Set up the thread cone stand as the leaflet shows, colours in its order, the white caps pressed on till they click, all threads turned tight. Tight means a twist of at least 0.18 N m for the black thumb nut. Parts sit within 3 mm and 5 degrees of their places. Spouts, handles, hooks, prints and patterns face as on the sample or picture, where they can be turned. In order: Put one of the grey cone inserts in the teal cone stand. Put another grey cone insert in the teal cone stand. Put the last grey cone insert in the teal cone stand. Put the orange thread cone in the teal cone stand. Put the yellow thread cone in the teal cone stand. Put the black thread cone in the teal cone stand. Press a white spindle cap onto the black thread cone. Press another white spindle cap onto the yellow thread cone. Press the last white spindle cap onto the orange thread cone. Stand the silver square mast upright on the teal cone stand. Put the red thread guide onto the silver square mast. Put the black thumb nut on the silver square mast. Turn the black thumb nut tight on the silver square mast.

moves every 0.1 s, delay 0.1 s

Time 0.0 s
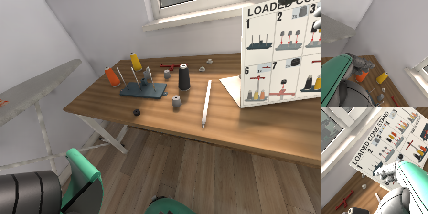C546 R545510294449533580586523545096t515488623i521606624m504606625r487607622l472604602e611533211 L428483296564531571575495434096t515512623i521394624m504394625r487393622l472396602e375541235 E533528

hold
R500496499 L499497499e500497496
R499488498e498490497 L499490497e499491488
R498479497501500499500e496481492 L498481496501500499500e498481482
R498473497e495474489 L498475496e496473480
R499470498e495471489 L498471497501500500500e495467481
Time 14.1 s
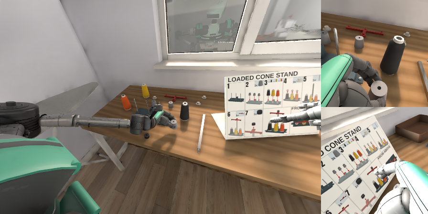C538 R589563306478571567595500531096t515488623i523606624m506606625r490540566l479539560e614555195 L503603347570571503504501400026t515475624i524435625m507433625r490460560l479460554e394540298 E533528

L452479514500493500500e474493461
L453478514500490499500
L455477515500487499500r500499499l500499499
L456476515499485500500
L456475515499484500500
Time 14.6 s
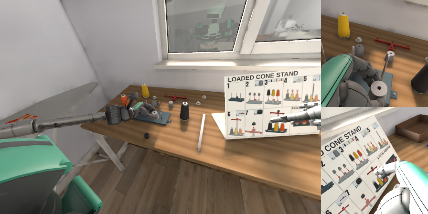C538 R589562306478571567595500531096t515488623i523606624m506606625r490540566l479539560e614555195 L476590356569570517523501403025t515475624i524435625m506433625r490459557l478459552e381535275 E533528

L456474515500482500500t502478493r499499499
L457475516500482500500
L457476516500482500500e496500483
L457477516500483500500e496502484
L461481514500485500500
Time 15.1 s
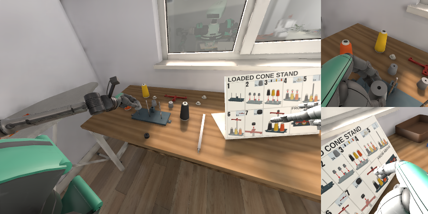C538 R589563306478571567595500531096t515488623i523606624m506606625r490540566l479539560e614555195 L456579364562571535549500413025t515474624i524435625m506433625r490458556l478458551e378534266 E533528

L467486514500487500500
L477492514501488500500
L486498514501490500500
L496503512500493500500
L502504509
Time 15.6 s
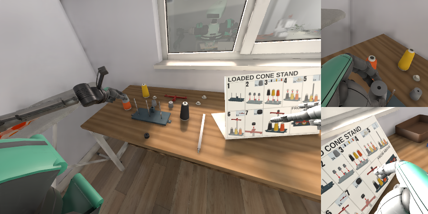C538 R589562306478571567595500531096t515488623i523606624m506606625r490540566l479539560e614555195 L440573373552570549568500427025t515474624i524435625m506433625r490458556l478458551e378534266 E533528

L503503505
hold
hold
hold
L504501504500499501500
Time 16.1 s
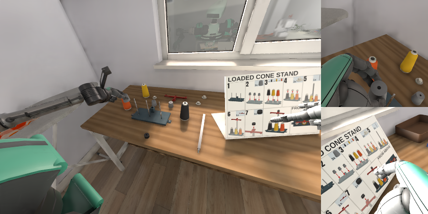C538 R589562306478571567595500531096t515488623i523606624m506606625r490540566l479539560e614555195 L441574374551570549569500428025t515474624i524435625m506433625r490458556l478458551e379534268 E533528

L509502509500499502500
R500500500 L515503515499500502500
L518503518499500502500
L516503516499500502500
L512502512500500502500
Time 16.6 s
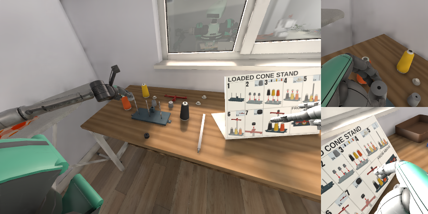C538 R589562306478571567595500531096t515488623i523606624m506606625r490540566l479539560e614555195 L447576381549572549570501428025t515474624i524435625m506433625r490458556l478458551e381535277 E533528

L506502506
L502503502
L500504500
L500504500
L500505500
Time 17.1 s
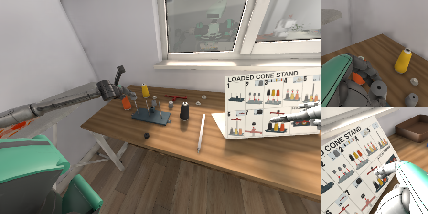C538 R589562306478571567595500531096t515488623i523606624m506606625r490540566l479539560e614555195 L450578383548573549570502428025t515474624i524435625m506433625r490458556l478458551e384535282 E533528

L500505500
L500505499
L500504499t503479494r500499499
L500503500
hold
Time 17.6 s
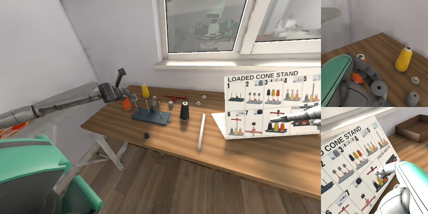C538 R589562306478571567595500531096t515488623i523606624m506606625r490540566l479539560e614555195 L450580383548573549570502428025t516474624i524435625m506433625r490457556l478458551e384535282 E533528

hold
hold
L500505500
L500512500
L500522500
L500530500
